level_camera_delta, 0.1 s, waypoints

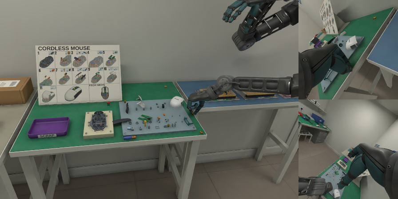R 366 155 893, -35 92 -17, -82 -39 -42, 96, tips 15 -12 123, 21 106 124, 4 106 125, -13 107 122. L 249 579 897, -7 100 2, 95 7 -31, 0, tips 15 -37 125, 16 -57 126, 7 -43 70, -10 -40 61. Base. Camera 587, 2 50 87, 100 -5 0

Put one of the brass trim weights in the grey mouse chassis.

R500500500501501499500i500500500r500500500 L504443498501501500501t501494498i501506498m500500499r500499500
